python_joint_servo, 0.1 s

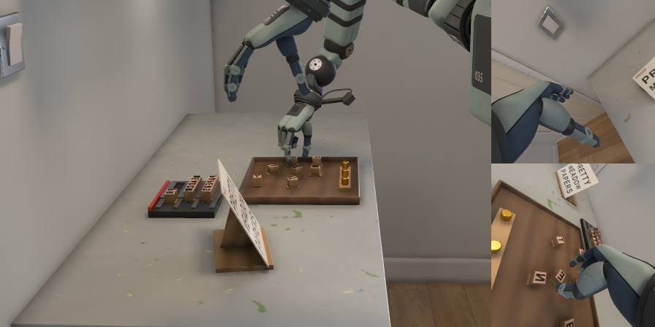R joints 128 38 -43 102 -53 -13 -77, 390 -432 51, 0 0 -100, 78 63 0, 24, tips 13 14 104, 13 65 106, 6 37 62, -8 34 55. L joints 157 33 38 108 50 -13 -21, 521 212 329, 0 0 -100, -100 0 0, 81, tips 13 10 103, 18 -89 104, 3 -89 105, -11 -90 102. Torso joints 726. Base. Camera 642 1304 540, -8 -96 -28, -100 9 -4
right.servo_j([2.241, 0.668, -0.743, 1.777, -0.931, -0.219, -1.344])
right.gripper.move(0.024)
right.move_thumb(0.013, 0.014, 0.104)
right.move_index(0.013, 0.065, 0.106)
right.move_middle(0.006, 0.037, 0.062)
right.move_ring(-0.008, 0.034, 0.055)
left.servo_j([2.736, 0.572, 0.671, 1.893, 0.881, -0.235, -0.366])
left.gripper.move(0.081)
left.move_thumb(0.013, 0.010, 0.103)
left.move_index(0.018, -0.089, 0.104)
left.move_middle(0.003, -0.089, 0.105)
left.move_ring(-0.011, -0.090, 0.102)
torso.move(0.726)
base.move(0.000, 0.000, 0.000)

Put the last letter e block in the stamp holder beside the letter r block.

right.servo_j([2.223, 0.674, -0.726, 1.767, -0.927, -0.212, -1.344])
right.gripper.move(0.021)
right.move_thumb(0.013, 0.017, 0.104)
right.move_index(0.013, 0.061, 0.106)
right.move_middle(0.006, 0.037, 0.063)
